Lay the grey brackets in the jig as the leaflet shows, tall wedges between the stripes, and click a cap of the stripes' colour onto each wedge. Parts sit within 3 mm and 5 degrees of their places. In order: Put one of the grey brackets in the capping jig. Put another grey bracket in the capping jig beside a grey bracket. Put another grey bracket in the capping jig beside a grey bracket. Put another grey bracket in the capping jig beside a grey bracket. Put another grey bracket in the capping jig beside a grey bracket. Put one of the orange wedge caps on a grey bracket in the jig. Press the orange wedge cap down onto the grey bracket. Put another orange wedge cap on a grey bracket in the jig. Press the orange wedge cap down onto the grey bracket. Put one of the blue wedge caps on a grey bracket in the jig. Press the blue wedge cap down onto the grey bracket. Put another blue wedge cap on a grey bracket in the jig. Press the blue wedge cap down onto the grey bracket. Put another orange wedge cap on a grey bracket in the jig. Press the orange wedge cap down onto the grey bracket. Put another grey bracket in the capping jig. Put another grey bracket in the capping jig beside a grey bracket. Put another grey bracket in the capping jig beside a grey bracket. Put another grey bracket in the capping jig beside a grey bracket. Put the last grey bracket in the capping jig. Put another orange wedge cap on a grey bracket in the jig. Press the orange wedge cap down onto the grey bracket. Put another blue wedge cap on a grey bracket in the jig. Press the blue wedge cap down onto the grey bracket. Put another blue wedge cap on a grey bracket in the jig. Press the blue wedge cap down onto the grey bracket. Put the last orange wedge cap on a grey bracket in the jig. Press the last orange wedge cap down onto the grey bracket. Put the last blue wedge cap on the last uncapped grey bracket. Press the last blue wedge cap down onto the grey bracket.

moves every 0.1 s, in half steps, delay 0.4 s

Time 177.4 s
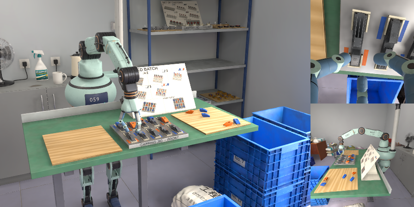C516 R477624592504600499600496507041t500471647i524514646m475514646e439534666

R575500597501454502500
R575500597501454502500
R572500597501456502500
R572500597501454502500
R575498597501454502500
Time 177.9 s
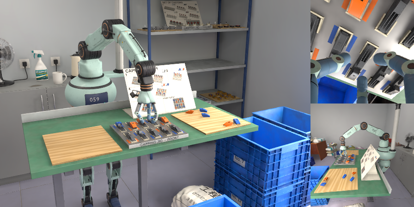C516 R495621615502600499590498545041t500471647i524514646m475514646e448518676

R574500595502454503500
R572500597501454502500
R572500597501454502500
R573500598501454502500
R574502595501454502500
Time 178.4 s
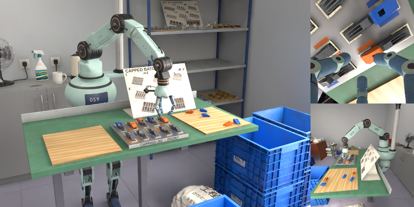C516 R515621642501600500563500578041t500471647i524514646m475514646e459512689

R575502597503454501500
R573508594503456501500
R571514595503456501500
R562524584501460502500
R552528569501468502500
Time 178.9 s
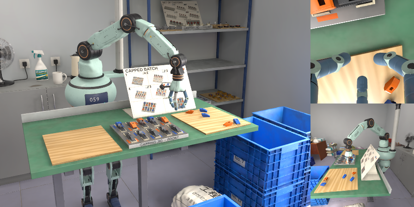C516 R534622668498600500524500597041t500471647i524514646m475514646e470512702

R536530546502478499500
R520528525502488499500
R509516511502494499500
hold
R499500498
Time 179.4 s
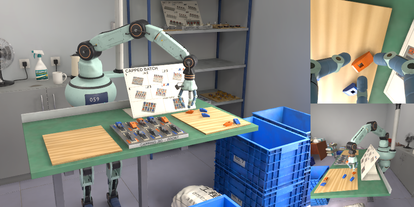C516 R551627690496600501488499599041t500471647i524514646m475514646e481521714

hold
R498502501
R497514502
R494526501
R494530501
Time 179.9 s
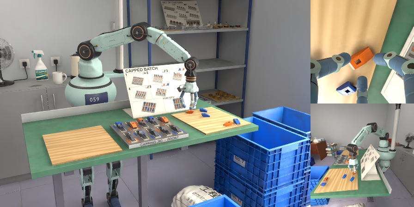C516 R552630692497600501484498599041t500471647i524514646m475514646e483524715

R497522499
R500514500
R500508500
hold
hold
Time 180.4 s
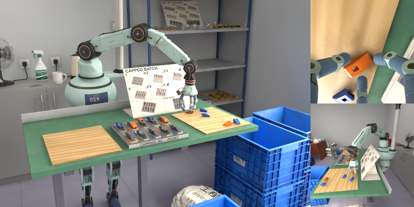C516 R551635692497600502484498599041t500471647i524514646m475514646e484526715

Rt500510500i505503500m508495500
hold
Rt500508500m507496500
hold
Rt500502500m504498500
Rt500503499m505497499
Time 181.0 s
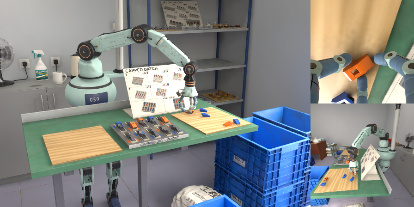C516 R551636692497600501484498599037t500476647i526516646m478512647e484527715

Rm506496498
Rt500504498m506495497
Rm505494496
Rt500505498m504493496
hold
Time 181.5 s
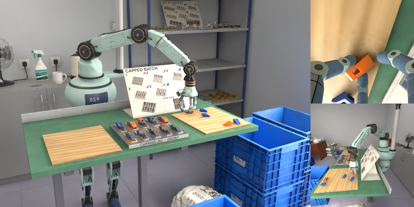C516 R551636692497600501484498599033t500480647i529517646m483511647e484527715

hold
R500484500
R499466498500502500500
R494458490500510500500
R485458479500522500500
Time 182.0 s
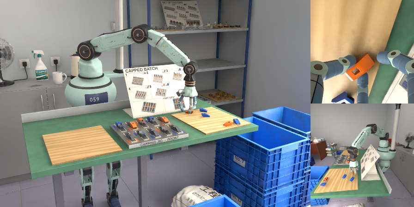C516 R551636692497600501484498599032t500480647i529517646m484510646e484527715

R472462463498540501500
R462462446498558501500
R450470432497574499500
R444480422497584499500
R439490418497588499500
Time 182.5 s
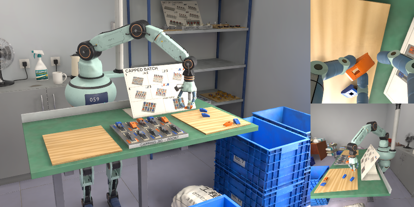C516 R549627689497600501497498600032t500480647i529517646m484510646e481521714

R439496418498588501500
R440498419498588501500
R442500418497590499500
R441500417497590499500
R439500418497590499500
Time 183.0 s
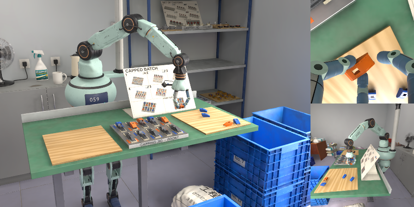C516 R535622669498600501565501576032t500480647i529517646m484510646e473513705

R440500419497588499500
R440500419497588499500
R440500419497588499500
R442500418499586498500
R441502417498590497500
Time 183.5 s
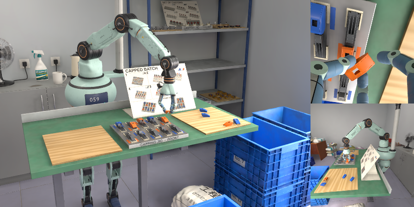C516 R519621647499600500600501502032t500480647i529517646m484510646e464512694

R439500418498590497500
R439500418499590498500
R441500421499588498500
R442500418498588497500
R442500418498588497500
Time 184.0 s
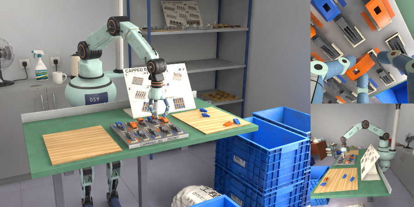C516 R502622624500600499568499427032t500480647i529517646m484510646e455515683

R440502419499588498500
R440502419499586498500
R448502429498576497500
R460502443498562497500
R472512463499542498500
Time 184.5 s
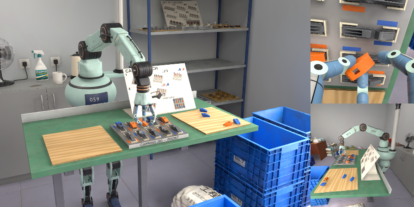C516 R487621602501600498492498400032t500480647i529517646m484510646e446523673

R483524477500526500500
R495522489
R498514497
R500504500497500499500
hold
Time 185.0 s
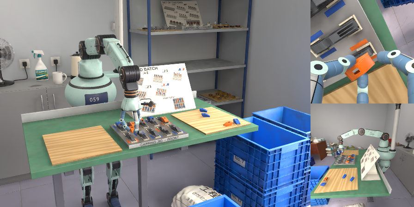C516 R475623587501600498439499421032t500480647i529517646m484510646e439537665

hold
hold
R499500498505500492500
R498502497508500486500
R496512498
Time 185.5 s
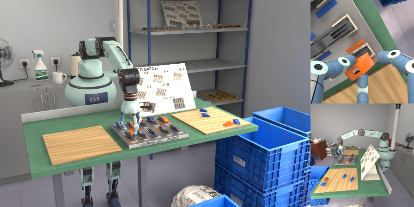C516 R475626586501600497437498423032t500480647i529517646m484510646e439540664

R500520500
R501520502
R500516500
R500512500
R500510500
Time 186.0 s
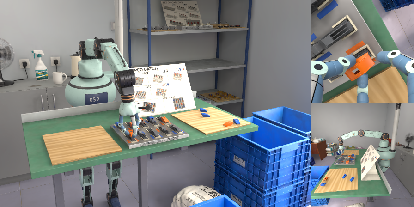C516 R475628586508600500437505423032t500480647i529517646m484510646e437542663

R500506500
hold
hold
Rt500486499i495497500m491505499
Rt500489498m493504498
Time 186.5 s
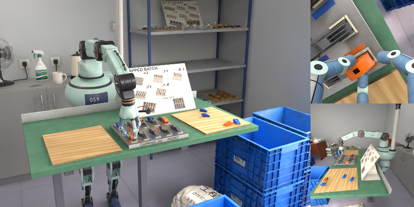C516 R475631586507600500437505423032t500480647i529517646m484510646e437545663

Rt500490497m493504498
Rt500495500m493504501
Rt500500501m496502502
Rt500502502m498500502
Rt500504501
Rm501499501
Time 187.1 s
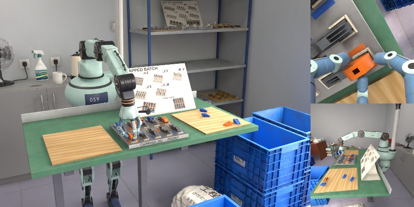C516 R475631586507600500437505423041t500469644i525515646m478514644e437545663

hold
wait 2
R501488497
R500478500
R493478519500496504500
R487484536500492512500
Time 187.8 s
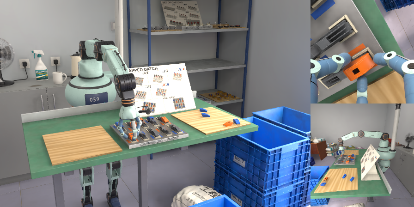C516 R475631586507600500437505423041t500472646i524514646m475514646e437545663

R488492538500490512500
R491500527500492507500
R494508513
R498514504501500502500
R500520500
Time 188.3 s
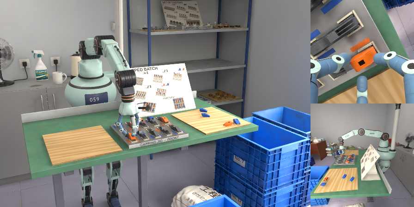C516 R473627590504600500439502421041t500472646i524514646m475514646e438536665

R501528502i501500501
R499528503i503501503
Ri502500503
Ri501499503
Ri500498503
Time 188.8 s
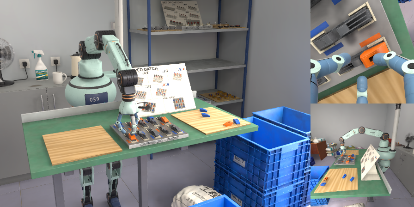C516 R472628593501600499441500419040t500472646i523513645m475514646e438532666

R499520506i499498503
R499502503504500502500i499498503
R502484503501500502500i499498503
R511470510500498500500i501499503
R523460521500494500500i503502502
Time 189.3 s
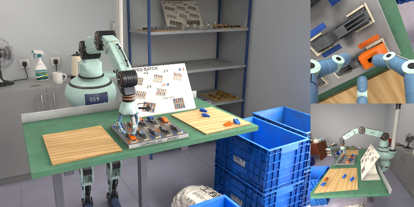C516 R472629592501600498441499419039t500472646i522513644m475514646e438532666

R540472541502490499500i503503500
R558486558502486499500
R573496572501482497500
R583498585499478498500
R587500590499476498500
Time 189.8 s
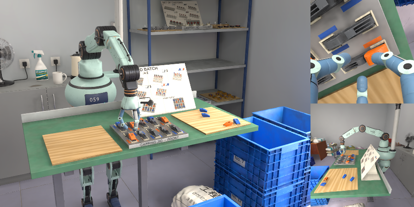C516 R476622596501600497444498417040t500472646i523512648m475514646e439526668

R587500590501478497500
R587500587502478499500
R588500589500478500500
R586500588499478498500
R586500588501478497500
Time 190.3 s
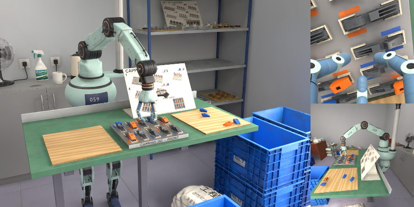C516 R497622617503600497460499408041t500472646i525514647m475514646e449516678

R588500589501476497500
R588500589501476497500
R588500589499478498500
R587502587498478497500
R588502589500478496500
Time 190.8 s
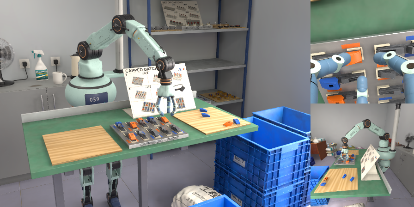C516 R520622641505600498480499402041t500472646i525514647m475514646e461513690

R586502588501478497500
R586500588499478498500
R586502588499478498500
R587506587498478497500
R586514585498478497500
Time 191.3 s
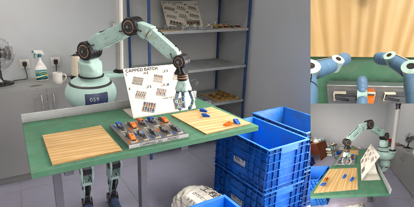C516 R544622666507600498502498400041t500472646i525514647m475514646e473516702

R576522577499480498500
R561530563499484498500
R540532541499490498500
R525528525501494497500
R511516510501496497500
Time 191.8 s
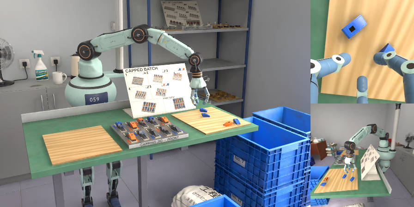C516 R568623689509600498522496403041t500472646i525514647m475514646e484528715

R504506502
hold
hold
R498514501
R498528501
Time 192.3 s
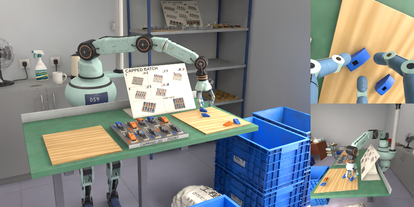C516 R576630698510599498530495405041t500472646i525514647m475514646e489542721

R498530501
R500522500
R500514500
R500508500
hold
hold
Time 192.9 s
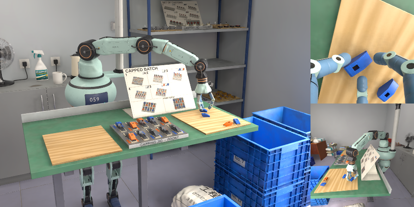C516 R575634698510599498530495405041t500472646i525514647m475514646e490544721

hold
Rt500509500i505503499m508495500
hold
Ri504502500m507496500
hold
Rt500503500m503498499
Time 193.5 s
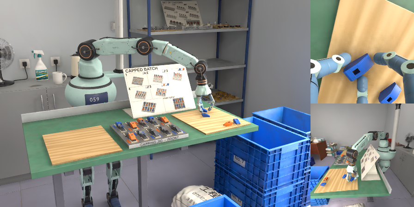C516 R575636698510599498530495405041t500472646i525514647m475514647e490546721

Rt500504500m504497499
Rt500505500m505496499
Rm506495498
Rt500504499m506494498
Rt500504497m506493496
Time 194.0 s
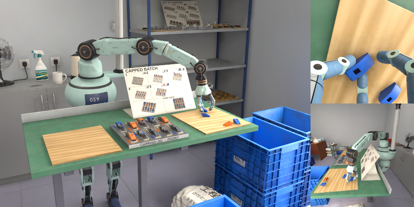C516 R575636698510599498530495405034t500480647i529517647m482511647e490546721

hold
hold
R500482500
R499466498
R491460489500494500500
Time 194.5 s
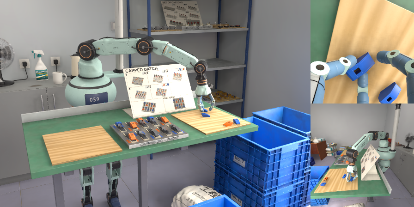C516 R575636698510599498530495405032t500481647i529517647m484511647e490545721

R477462479499486503500
R460460462499474503500
R443462446498462504500
R427470428498452504500
R417480420499446506500
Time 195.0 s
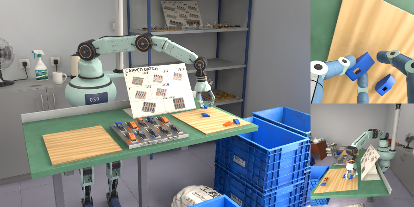C516 R574630696510599498533495406032t500480647i529517647m484510647e489540721

R413490417499444506500
R412496416499442506500
R412500416499442506500
R412500416500440504500
R415500416500442504500
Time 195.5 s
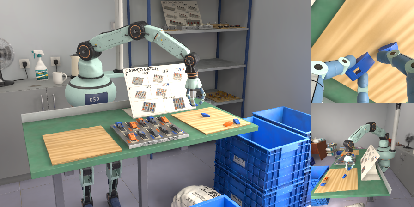C516 R556622679508600500568495427032t500480647i529517647m485510647e481523711

R415500416499442503500
R412500416499442503500
R412500416502442503500
R414500419502442503500
R415500416501442502500
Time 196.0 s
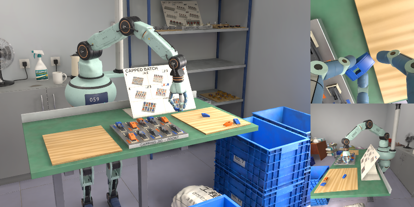C516 R532622656504600504596497472032t500480647i529517647m485510647e469516698

R415500416501442502500
R412502416503442501500
R414500415503442501500
R415500416503442501500
R425500429503450501500
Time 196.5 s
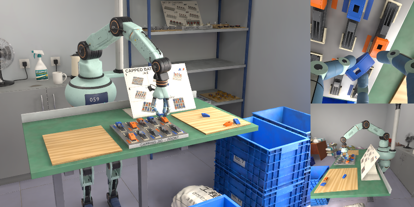C516 R509621633501600507596498527032t500480647i529517647m485510647e458515686

R439502444503460501500
R458514460502472499500
R476524477500484500500
R489520490
R498512497498498501500
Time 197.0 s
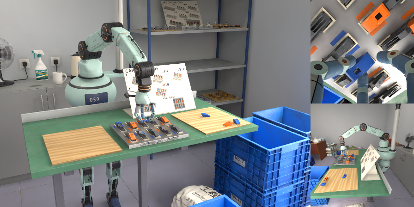C516 R487621612497599510572495570032t500480647i529517647m485510647e447522674

R500506500
hold
hold
hold
R500510500503500501500
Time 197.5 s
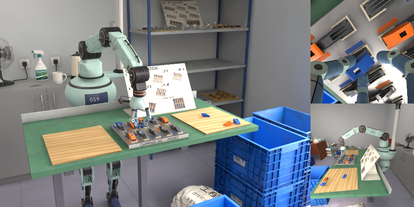C516 R482626608496599510563495577032t500480647i529517647m485510647e445528670

R500520500
R500522500
R502516499
R502512499
R500510500
hold
